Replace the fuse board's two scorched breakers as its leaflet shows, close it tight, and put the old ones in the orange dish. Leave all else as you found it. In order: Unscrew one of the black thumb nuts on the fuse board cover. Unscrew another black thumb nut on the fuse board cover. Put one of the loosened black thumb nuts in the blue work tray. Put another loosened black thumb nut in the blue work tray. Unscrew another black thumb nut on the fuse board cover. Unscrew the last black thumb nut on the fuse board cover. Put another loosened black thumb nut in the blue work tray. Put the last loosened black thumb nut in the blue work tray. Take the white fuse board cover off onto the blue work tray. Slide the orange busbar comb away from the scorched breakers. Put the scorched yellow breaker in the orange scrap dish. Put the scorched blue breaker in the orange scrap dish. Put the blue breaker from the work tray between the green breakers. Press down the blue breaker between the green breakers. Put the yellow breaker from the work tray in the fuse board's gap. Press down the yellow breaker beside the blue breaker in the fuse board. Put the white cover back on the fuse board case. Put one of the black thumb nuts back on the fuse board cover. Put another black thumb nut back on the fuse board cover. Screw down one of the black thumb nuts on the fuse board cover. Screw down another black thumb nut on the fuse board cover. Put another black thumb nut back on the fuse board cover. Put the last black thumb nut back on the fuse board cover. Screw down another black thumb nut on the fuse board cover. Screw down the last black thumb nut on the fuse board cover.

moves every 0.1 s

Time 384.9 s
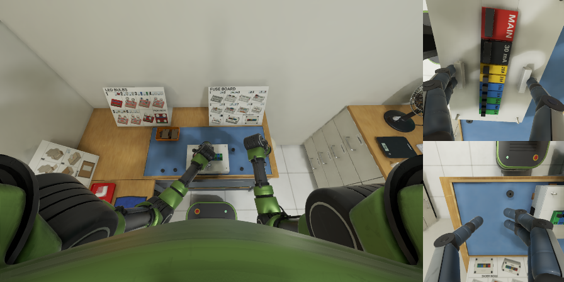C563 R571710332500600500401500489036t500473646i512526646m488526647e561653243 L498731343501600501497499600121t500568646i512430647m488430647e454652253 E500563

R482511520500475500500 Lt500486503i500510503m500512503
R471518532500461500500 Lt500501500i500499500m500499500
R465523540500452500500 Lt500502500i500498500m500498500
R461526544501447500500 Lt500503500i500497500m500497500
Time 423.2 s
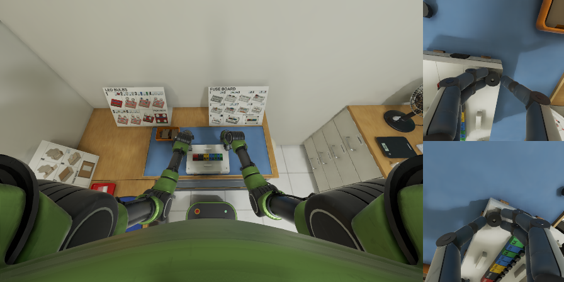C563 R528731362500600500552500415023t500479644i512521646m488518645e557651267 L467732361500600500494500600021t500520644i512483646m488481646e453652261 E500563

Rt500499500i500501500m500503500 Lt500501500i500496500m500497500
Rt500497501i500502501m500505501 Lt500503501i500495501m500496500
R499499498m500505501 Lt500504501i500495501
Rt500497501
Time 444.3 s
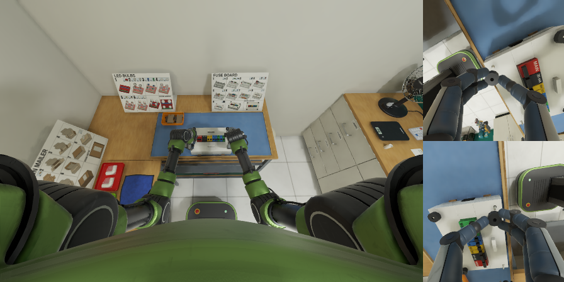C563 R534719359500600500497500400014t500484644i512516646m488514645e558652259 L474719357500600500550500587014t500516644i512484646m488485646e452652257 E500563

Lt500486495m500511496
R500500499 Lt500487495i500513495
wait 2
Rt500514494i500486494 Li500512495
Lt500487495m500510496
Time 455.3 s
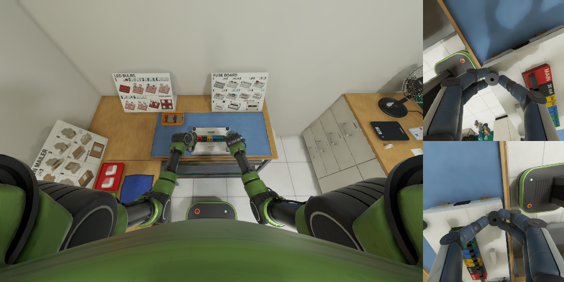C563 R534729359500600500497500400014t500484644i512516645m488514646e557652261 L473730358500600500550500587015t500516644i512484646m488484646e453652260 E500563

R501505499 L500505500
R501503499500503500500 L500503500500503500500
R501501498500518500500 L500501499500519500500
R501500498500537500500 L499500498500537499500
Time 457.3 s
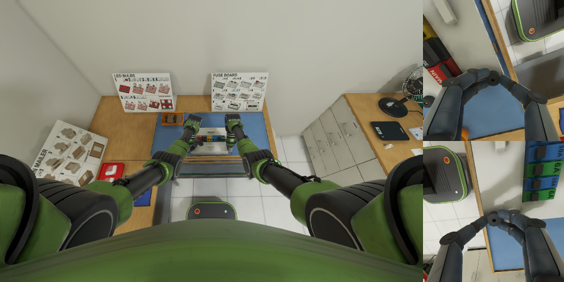C563 R534731358501600501509499600014t500483644i512515645m488513645e550637298 L473731357501600501445501417015t500517645i512485645m488486645e462638295 E500563

R498499498499577501500 L499499500500577501500
R498499499499577501500 L499500500500577501500
R498499499500577502500 L499500500500577501500
R498499500500577502500 L499499500501577502500
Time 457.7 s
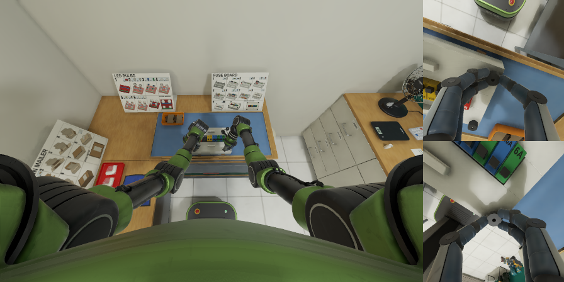C563 R534731358502600500579498562014t500483644i512515645m488513645e556643290 L473731357502600500402502483014t500517645i512485645m488486645e463643286 E500563

R498499500500577502500 L499499500501577501500
R499499500500577502500 L499500500501577501500
R499499500501577501500 L500500500501577501500
R500499500501577501500i500490496 L500500500502577501500t500487495i500511496m500508498
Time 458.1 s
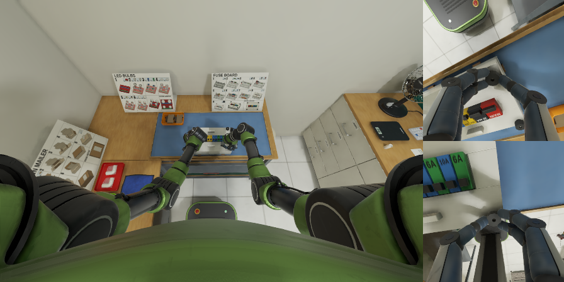C563 R534731358502600499599498485014t500483644i512515645m488513645e558649276 L473731358501600498420502560014t500517645i512485646m488485645e460649272 E500563

R500499500502575501500t500506498i500495499m500496499 L500500500502575500500t500494498i500505498m500504499
R500500500502570501500t500499500i500501500m500501500 L500500499502570500500t500501500i500500501m500500499
R500500501502562501500t500499500i500502500m500502500 L500501500502562500500t500502500i500499500m500499500
R499500501502543501500t500498500i500503500m500503500 L499501500503543500500t500502500i500497500m500497500
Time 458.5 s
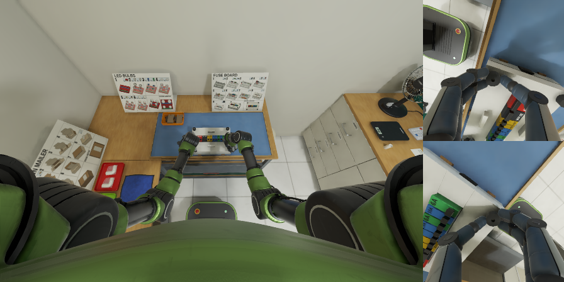C563 R534731358501600498564498423019t500480645i512517645m488515645e559651264 L473731358500600498480502598019t500519645i512483646m488484646e455651262 E500563

Rt500498500i500504500m500504500 L499500501t500503500i500496500m500496500
Rt500496500i500505501m500508501 Lt500505500i500495500m500494500
Rt500496500i500505501 Li500495500m500494500
Lm500496501
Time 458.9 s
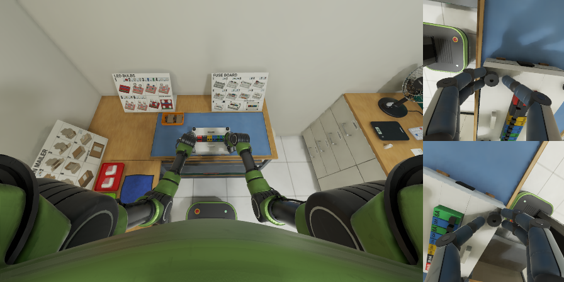C563 R534731359500600499552499415029t500476645i512522646m488522646e558652262 L473731358500600500494500600029t500524645i512478646m488477646e454652259 E500563

R500499499m500503500
R500499499501496500500i500502500 L500499499500496500500i500499501
R500499499501481500500m500501500 L500499498500481500500
R500499498501463500500 L500499498500463500500
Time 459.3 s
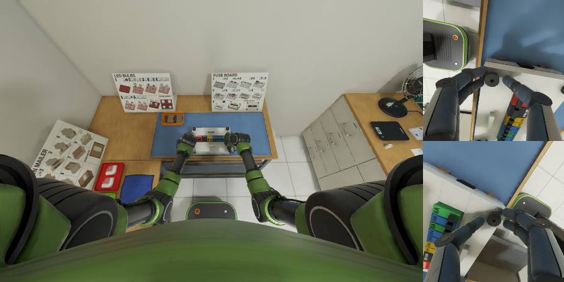C563 R534731358500600500560500420032t500475645i512524646m488524646e559652262 L473731358501600500485500599031t500525645i512476647m488476647e454652260 E500563

R500498499501447500500 L500499499500446501500
R499498499500436500500 L500498500500435501500
R499499500500429501500 L499498501501429501500
R498498500500425501500 L499498501501425501500
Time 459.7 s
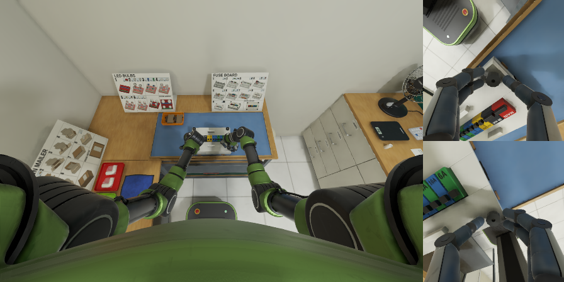C563 R534731358502600500597498475032t500475645i512524646m488524646e559650269 L473731357501600499427502568031t500525645i512476647m488476647e457650266 E500563

R499498500500424501500 L499498500501424502500
R499498499499424501500 L499498500500424502500
R499498498499424501500 L498498499500424502500
R499498498499424500500 L499498498499424501500
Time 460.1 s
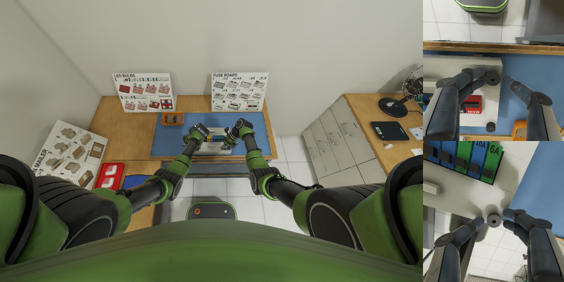C563 R534731358501600502585499553032t500475645i512524646m488524646e557646284 L473731358501600501400501493031t500525645i512476647m488476647e462646279 E500563

R499498497499424500500 L499498497499424501500
R500498497498424499500 L499498497498424500500
R500498497498424499500 L499498497498424500500
R501498498498424498500 L499498497498424500500
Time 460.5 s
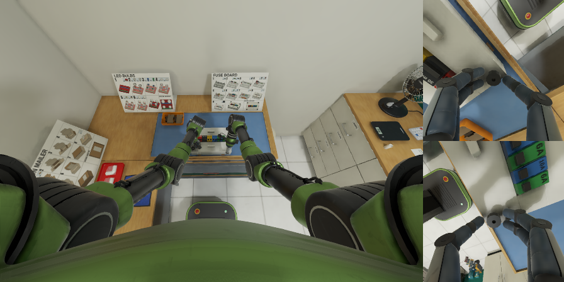C563 R534731358499600502520498598032t500475645i512524646m488524646e553639295 L473731357500600502436501423031t500525645i512476647m488476647e464640292 E500563

R500498498499424498500 L500498497499424500500
R501498498499424498500 L500498497499424499500
R501498497499423498500 L501498497499424499500
R501498498500423498500 L501498497499423499500
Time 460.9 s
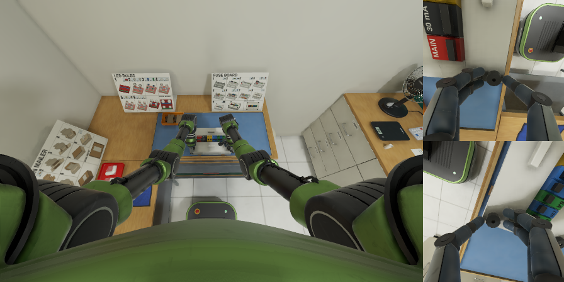C563 R534731358499600501442498582032t500475645i512524646m488524646e547638297 L473731357499600501512501401031t500525645i512476647m488476647e460638296 E500563

R501498498500423498500 L501498498499423499500
R501498499500424498500 L501498498500424499500
R501499499500424498500 L501499498500424498500
R501499499501424498500 L501499499501424498500
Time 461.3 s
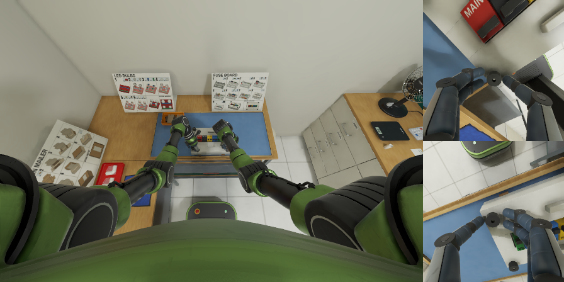C563 R534731358499600500401499514032t500475645i512524646m488524646e546643287 L473731357499600500581501441031t500525645i512476647m488476647e454643288 E500563

R501499499501424499500 L501499499501423498500
R501499499502424499500 L502498499501423499500
R501499500502423499500 L501498499501423499500
R501499500502423499500 L501498500501424499500i500502500m500501500
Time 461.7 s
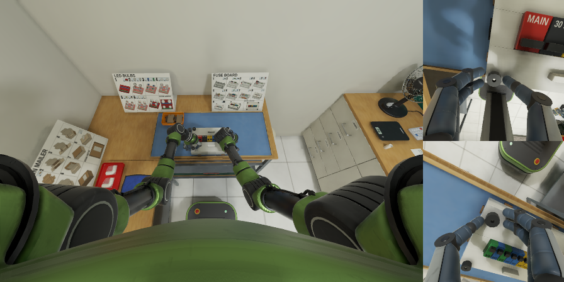C563 R534731358499600499422499438032t500475645i512524646m488524646e551649273 L473731357499600499598502519031t500525645i512477647m488476647e452649274 E500563

R501499500502426499500t500504500i500495500m500496500 L501499500502426499500t500496501i500506500m500505500
R500499501502430500500 L501500501502430500500
R500499502503439500500m500496500 L501500501502439500500t500496500i500505499m500505500
R500499502503458501500t500499500i500495500m500496500 L502499502503458500500i500502500m500501500
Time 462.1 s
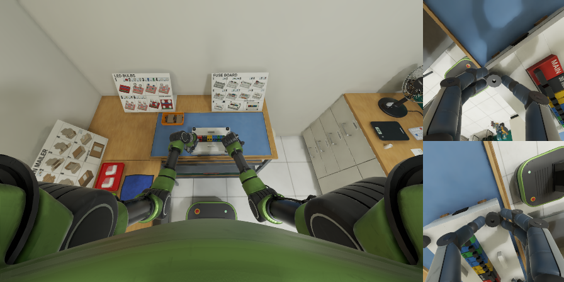C563 R534731358500600499483499401025t500478645i512520646m488520646e556651263 L473731358499600498561502579022t500521646i512482647m488481647e452651263 E500563

Rt500501500i500499500m500499500 Lt500489496i500508497m500507498
Rt500514496i500490497m500490497 Lt500478491i500516494m500516494
Rt500500501i500499500m500500501 Lt500473486i500521490m500521491
Rt500501500i500499500m500499500 Lt500479490i500517493m500516493
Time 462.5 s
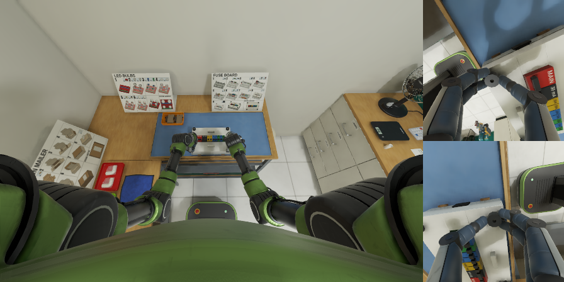C563 R534731359500600500496500400019t500481645i512517646m488517646e557652261 L473732358500600500550500587014t500516644i512485645m488484646e453652260 E500563

Rt500512495i500489496m500491497 Lt500481491m500516494
R500499499500505500500t500523488i500481492m500482492 L500498499500505500500t500482492
R500499498500522500500t500523488i500480491m500482492 L500498498500522500500m500515494
R500498498500541500500t500521490i500481492m500483493 L499498498500541499500i500516494
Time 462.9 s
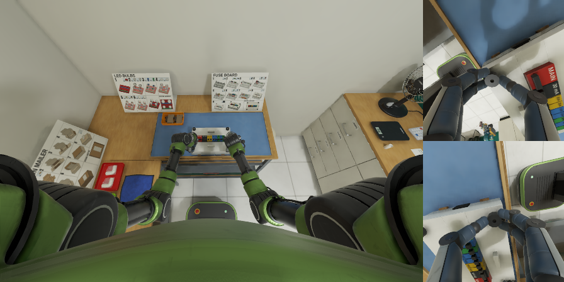C563 R534731358500600500485500401014t500483643i512515645m488514645e557652261 L473731358499600499559501581014t500516644i512485646m488484645e452652260 E500563

R500498498500557500500i500482493 L499498498500557499500t500484493i500514494m500513495
R500498498501567500500t500522490i500481493 L499498498500568499500t500482492i500516494m500514495
R500498498501573499500i500482493 L499497498501573499500i500515494
R500498498501576499500t500522490 L499497498500576498500m500513495
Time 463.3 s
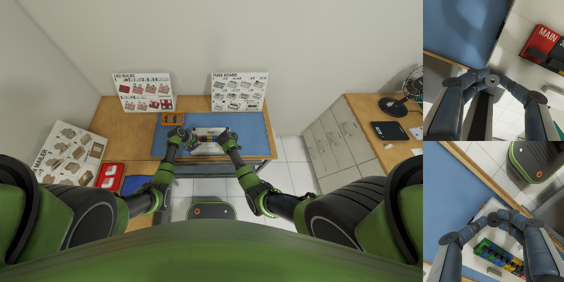C563 R534731358498600500426499433014t500483644i512514646m488514645e553650268 L473732357498600500597502524014t500517644i512486646m488485645e452650268 E500563

R500498498500577499500t500521491i500483493m500485494 L499498498500577498500
R500498498500577499500 L499498499499577498500
R500498498499577499500t500520492i500485494m500486495 L499497499499577499500
R500498498499577499500t500519492m500487495 L499497499498576499500t500482493i500514495m500511496
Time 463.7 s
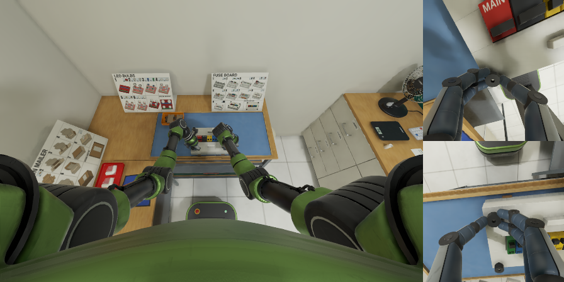C563 R534731358498600502400498508014t500483644i512514646m488514645e547646282 L473732357499600501584502445014t500517644i512486646m488485645e453645283 E500563

R500498497498577499500 L498497499498576499500
R499498497498577499500t500518492i500486494m500488495 L498497499498576500500
R499498497498577500500 L498498499498577500500t500483493i500513495
R499498497498577500500 L498498499499577500500t500484493i500512495m500509496
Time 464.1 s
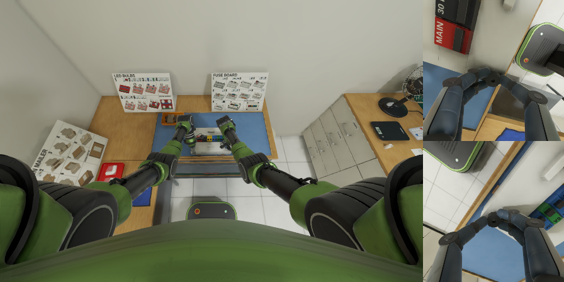C563 R534731358500600502438498578014t500483644i512514646m488514646e546639294 L473732357500600501518501402014t500518644i512486646m488486645e457639295 E500563

R499498498498577501500t500517493i500487495 L498498499499577501500t500485494i500511496m500508497
R498498498498577501500 L498497499499577501500
R498498498499576501500 L498498500499577501500
R498498498499576501500m500488495 L498498500499577501500
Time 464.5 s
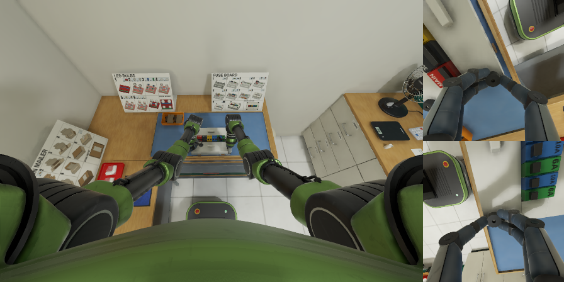C563 R534731358501600502515498599015t500483644i512514646m488514646e550638298 L473732357501600501441501419015t500518644i512486646m488486646e462638295 E500563

R498498498499576501500 L498498500500577502500t500486495i500511496m500508497
R498498499499576502500 L498498500500577502500
R498498499499576502500 L499498500501577502500
R498498499500576502500 L499498500501576501500
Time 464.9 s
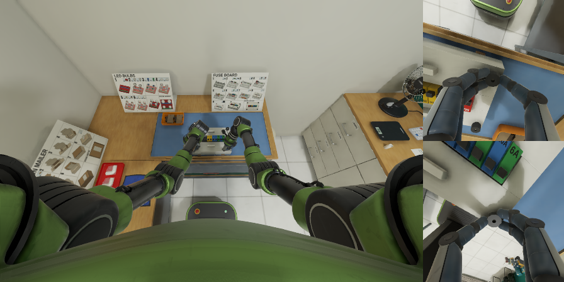C563 R534731358501600501582499557015t500483644i512515646m488514646e556643289 L473732357501600500401501489015t500517645i512485646m488485646e463644285 E500563

R499498499500576502500t500516494 L499498500501576501500t500490497i500508497m500504499
R499498499500576501500t500514495i500488495m500490496 L499498500501576501500t500492497i500507497m500503499
R499498499500576501500t500512496i500490496m500491497 L499498500501576501500t500490496m500504498
R499499500501576501500t500510496i500491496m500493497 L499499500501576501500t500491497
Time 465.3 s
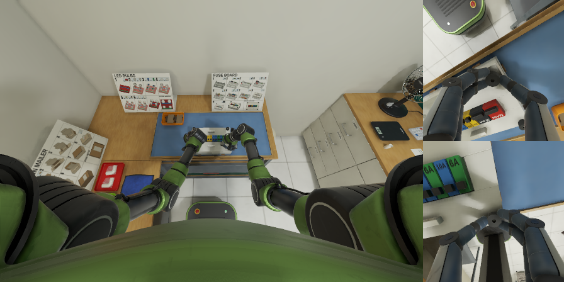C563 R534731358501600499598498479015t500483644i512515646m488514646e559649274 L473732358501600499424502564016t500517644i512485646m488484646e459649270 E500563

R499499500501573501500t500504499i500496499m500497499 L500499500501572501500t500497499i500503499m500502499
R499499500502568501500t500499500i500501500m500501500 L500499500502568500500t500501500i500499500m500500501
R499499500502557501500t500498500i500502500m500501500 L500499500502557500500t500502500i500498500m500499500
R499500500502538501500t500498500i500503500m500503500 L499499501502538500500t500503500i500497500m500497500
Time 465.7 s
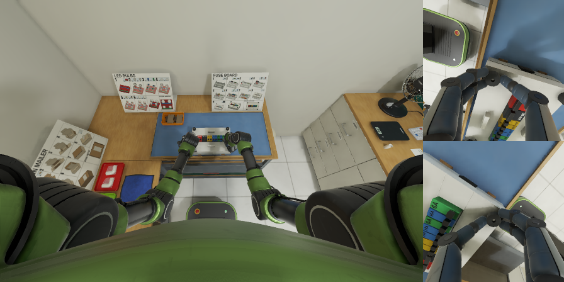C563 R534731359501600499561499421019t500480644i512517646m488517646e559651264 L473731358500600499483501599019t500519645i512483646m488483646e455652261 E500563

Rt500497500i500504500m500504500 L499500501502520500500t500504500i500497500m500496500
Rt500495500i500507500m500506500 Lt500505500i500494500m500493500
hold
R500499499501501500500t500498501m500504500
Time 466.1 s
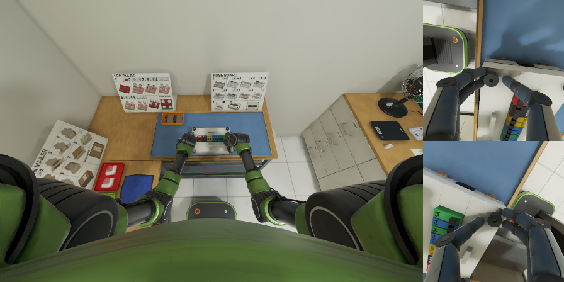C563 R534731359500600500551500414030t500476644i512523646m488522646e558652262 L473732358500600500494500600030t500524645i512477646m488477646e454652260 E500563

Rt500499501
hold
L500499498
R500500499500493500500 L500499498500494500500t500500501
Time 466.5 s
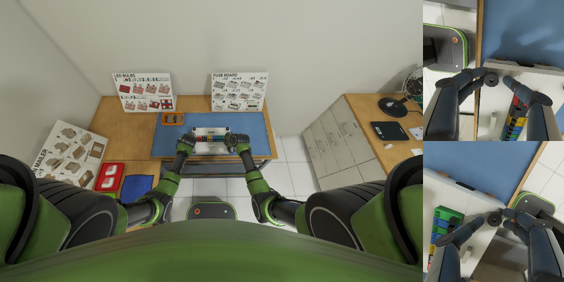C563 R534731359500600501551501414032t500475645i512524646m488524646e558652261 L473732358500600500494500600032t500525645i512476646m488476646e454652260 E500563

R500499498499477500500 L499499498500477500500
R500499498499459500500 L499499498500460500500
R500498499499444500500 L499498498500444500500
R499498499500433501500 L500498499500434500500
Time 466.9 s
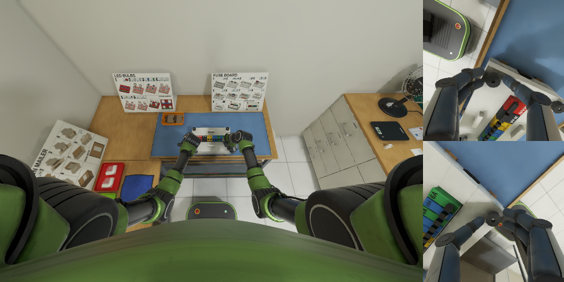C563 R534731358501600499582498443032t500475645i512524646m488524646e559651265 L473732357501600499455501589032t500525646i512476646m488476646e455651262 E500563

R499498500500428501500 L499498500501427501500
R498498500500425502500 L499498501501425501500
R499498500500424502500 L499498500501424502500
R499498499500423502500 L499498500500424502500
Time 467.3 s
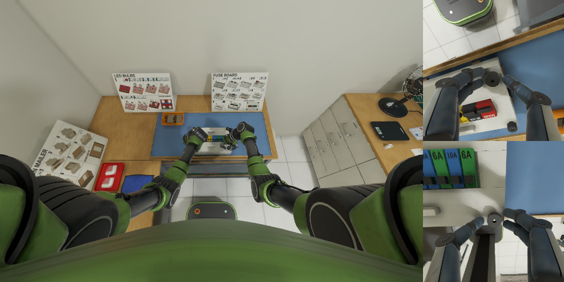C563 R534731358501600501598499518032t500475645i512524646m488524646e558648277 L473732357502600500405501530032t500525646i512476646m488476646e460649273 E500563

R499498498499423501500 L499498499499424502500
R499498497499424500500 L499498498499423501500
R500498497499424500500 L499498497499423501500
R500498497499424500500 L499498497498424500500
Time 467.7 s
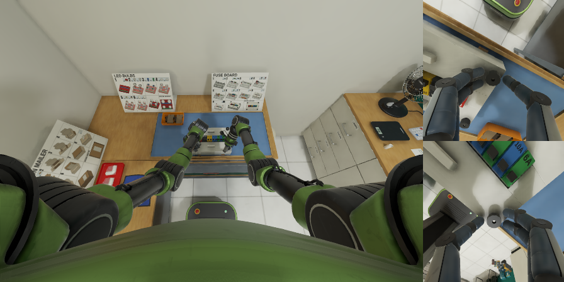C563 R534731358500600502554499584032t500475645i512524646m488524646e555642291 L473732357500600502413501451032t500525646i512476646m488476646e464643287 E500563

R500498497498424499500 L499497497498424500500
R500498497498424499500 L500497497498424499500
R500498498499423498500 L500498497498424499500
R501498498499423499500 L500498497499424499500
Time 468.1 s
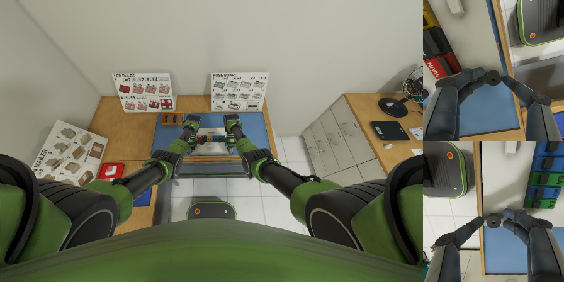C563 R534731358499600501476499597032t500475645i512524646m488524646e549637298 L473731357500600501476501403032t500525646i512476646m488476646e462638296 E500563

R501498498500423499500 L501498497499424499500
R501498498500424499500 L501498497499424499500
R501498498500424498500 L501498498499423499500
R501498498501424498500 L501498498499423499500
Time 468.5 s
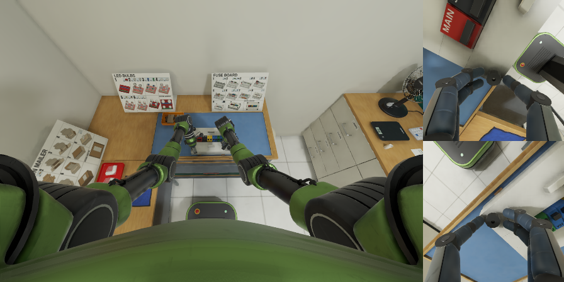C563 R534731358498600500413499549032t500475645i512524646m488524646e546640293 L473731357499600501554501416032t500525646i512476646m488476646e456640293 E500563

R501499499501423498500 L501499498500423499500
R501499499501423499500 L502499498500424499500
R501499499501423499500 L502499499500424499500
R501499499501423499500 L502498499501424499500
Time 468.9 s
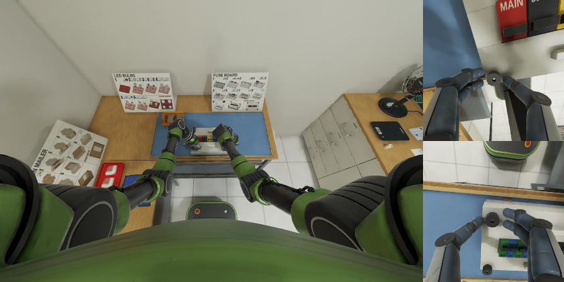C563 R534731358499600499405498470032t500475645i512524646m488524646e548646279 L473731357499600499598501481032t500525646i512476646m488476646e453646281 E500563

R501499499502423499500 L501498500501423499500
R501499500502424500500t500502500i500498500m500499500 L501498500502423499500t500497500i500502500m500502500
R501499500502427500500t500505500i500496500m500496500 L501499500502426499500t500494500i500505500m500504500
R500499501502431501500i500496500 L501499500502430500500
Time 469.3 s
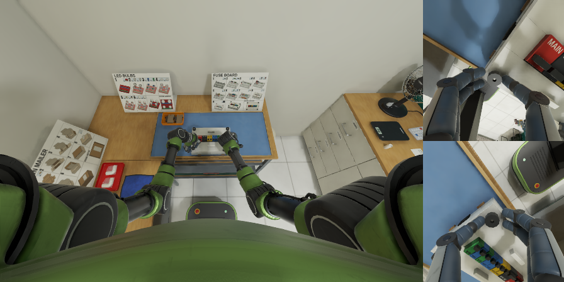C563 R534731358500600497456498410027t500477646i512522646m488522646e554651267 L473731357499600498581502559026t500522646i512479647m488478646e452651267 E500563

R500499502503442501500t500500501i500496500m500496500 L501499502502443500500t500499499i500505500m500504500
R500499502503462501500t500499500i500496501m500496501 L501499502503462500500t500500499i500504500m500504500
Ri500496500m500496500 Lm500504500
Rt500511496i500494498m500495498 Lt500492498i500504499m500504499
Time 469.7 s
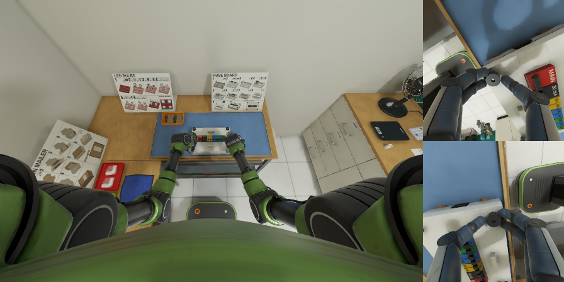C563 R534731359501600499496499400023t500477646i512518647m488517646e557652262 L473731358500600499551501586021t500521645i512483647m488482646e452652261 E500563

Rt500504500i500498500m500498500 Lt500479492i500513495m500512495
Rt500506498i500494498m500495499 Lt500470485i500522490m500521491
Rt500515493i500485494m500487495 Lt500474487i500520491m500519492
R500499499500508500500t500524488i500479491m500480492 L500499498500509500500t500477489i500518492
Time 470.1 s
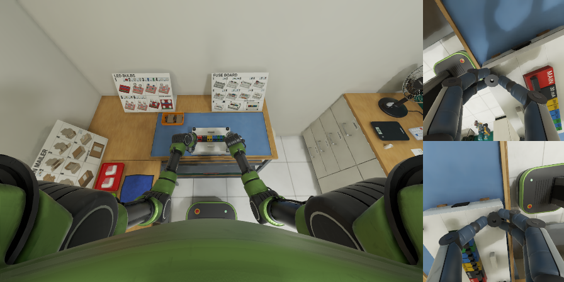C563 R534731358500600499497499400015t500483644i512515646m488514645e557652261 L473731358500600500550500587014t500516644i512486645m488484645e453652260 E500563

R500498498500526500500t500520490i500481492m500483493 L500498497500527500500t500480491i500516493m500516493
R500498498500544500500t500520491 L500498497500545500500t500481492i500515494m500515494
R500498498501560500500t500519491i500483493 L500498497500560499500t500480491
R500498498501569499500i500484494m500485494 L500498497500569499500t500480491i500514494
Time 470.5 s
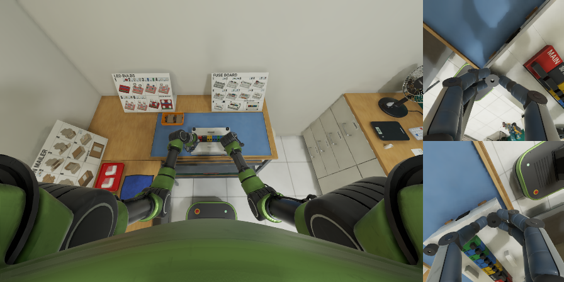C563 R534732358499600499454498411014t500482644i512514645m488513645e555651264 L473731357499600499583501556014t500516644i512486645m488484645e452651263 E500563

R500497498501574499500 L500498497500574498500t500481492i500513495m500514495
R500497498501576498500t500519492i500486494m500486494 L499498497500576498500m500513495
R500497498500577498500 L499498497500577498500t500482492
R500498498500577498500t500518492i500486494 L498498497499577498500i500512495
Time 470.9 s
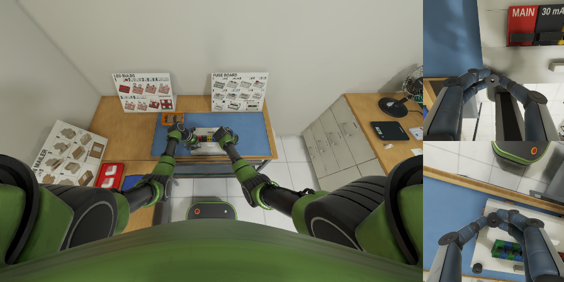C563 R534732358498600500404499472014t500482644i512514646m488513645e549648275 L473731357499600501598501480014t500517644i512486646m488484645e452648276 E500563

R500497498499577499500t500518493 L498498497499577499500t500483493m500512496
R500497498499577499500 L498497497498577499500
R500497498498577499500 L498497498498577499500
R500497497498577499500t500517493i500487495m500487495 L497497498498577500500i500511496m500511496
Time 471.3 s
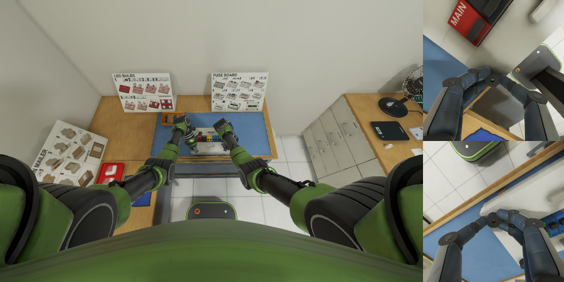C563 R534732358499600501414498551014t500482644i512514646m488513645e545642289 L473731357500600501552501415014t500517644i512486646m488485645e455642290 E500563

R499497497498576499500 L497497498498577500500t500483493
R499497497498576500500i500488495 L497497498499577500500
R499497497498576500500m500487495 L497497499499577500500t500484493m500510496
R499497497498576500500t500516494 L497497499499576501500
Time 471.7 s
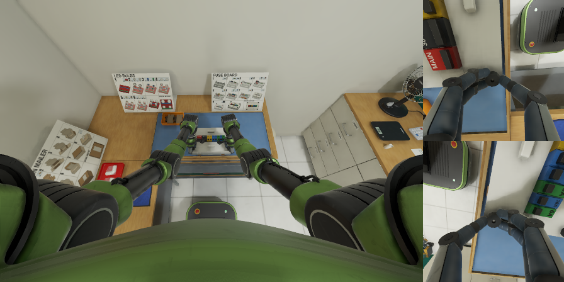C563 R534731358500600501478499597015t500482644i512514646m488514646e547637298 L473731356501600501474501404015t500517644i512486646m488485645e460638296 E500563

R499497498499576500500 L498497500499576501500
R498498498499576501500 L498498500500577501500t500485494i500511496
R498498498499576501500 L498497500500577501500
R498497498499577501500t500514495i500489496m500488495 L498497500500577501500
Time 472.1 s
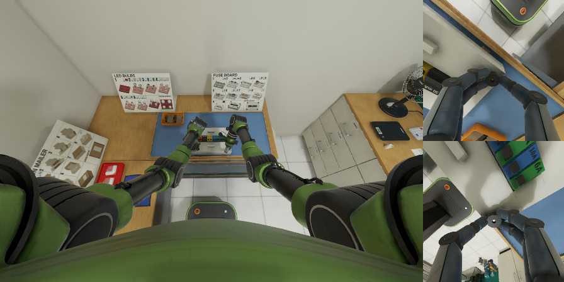C563 R534732358501600501556499583015t500482644i512514646m488514646e553640294 L473731357502600500412502453015t500517644i512485646m488484645e463641290 E500563

R498497498499577501500 L499498501500577502500
R498498499500576501500 L499498501501577501500
R498498499500576501500t500513495 L499498500501577501500
R499498499500576501500t500512495m500488495 L499497500501576501500
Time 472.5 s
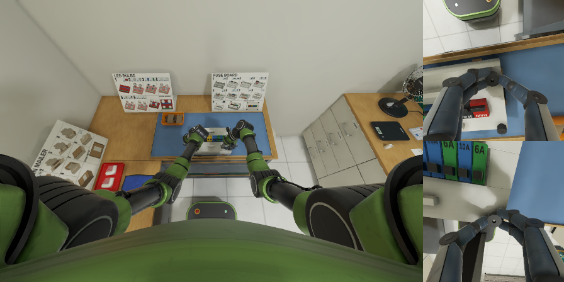C563 R534731358501600499599499516015t500483644i512515646m488514646e558646281 L473731357502600499406502533015t500517644i512485646m488484645e461647276 E500563

R499498499501576501500t500511496i500489496 L500498500502576501500
R499498499501576501500t500508497i500492497m500492497 L500498500502575500500t500489496i500508497m500507498
R499498499502572501500t500503499i500497499m500497499 L500498499502572500500t500496499i500503499m500503499
R499498499502567501500t500499500i500501500m500501500 L500499499502567500500t500501500i500499500m500499500
